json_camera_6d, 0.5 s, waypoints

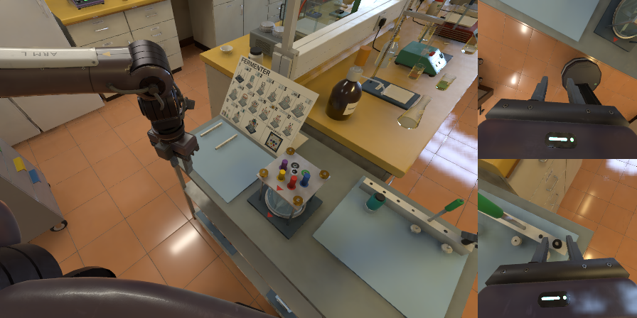R 702 233 656, 15 8 98, 96 21 -17, 35. L -155 18 600, 0 63 78, 88 36 -30, 37. Base. Camera 750, 0 -63 -78
{"right": {"position": [0.702, 0.233, 0.656], "rotation": [0.220, -0.974, 0.049, 0.963, 0.210, -0.167], "gripper": 0.035}, "left": {"position": [-0.155, 0.018, 0.600], "rotation": [0.467, -0.689, 0.554, 0.884, 0.361, -0.297], "gripper": 0.037}, "base": [0.000, 0.000, 0.000]}

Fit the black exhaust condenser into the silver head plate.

{"right": {"position": [0.701, 0.236, 0.659], "rotation": [0.216, -0.975, 0.047, 0.963, 0.205, -0.174], "gripper": 0.000}, "left": {"position": [-0.156, 0.018, 0.600], "rotation": [0.467, -0.689, 0.554, 0.884, 0.359, -0.298], "gripper": 0.037}, "base": [0.000, 0.000, 0.000]}
